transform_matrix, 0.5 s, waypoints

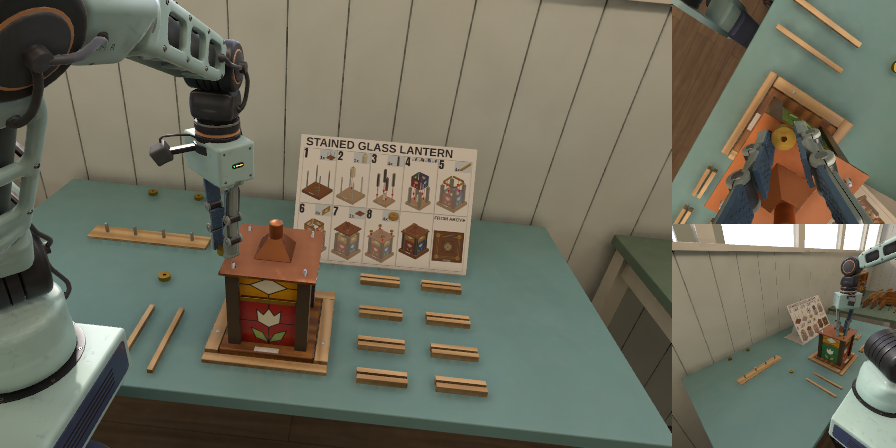R 252 -208 228, 1 -1 -100, 67 75 0, 25. Base. Camera -375 -401 657, 86 2 -51, 7 -99 8
matrix: -0.747 0.665 0.007 0.252 0.665 0.747 -0.007 -0.208 -0.010 -0.001 -1.000 0.228; gripper: 0.025
base: 0.000 0.000 0.000

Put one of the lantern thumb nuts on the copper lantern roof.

matrix: -0.979 -0.203 0.002 0.252 -0.203 0.979 -0.006 -0.208 -0.001 -0.006 -1.000 0.227; gripper: 0.000
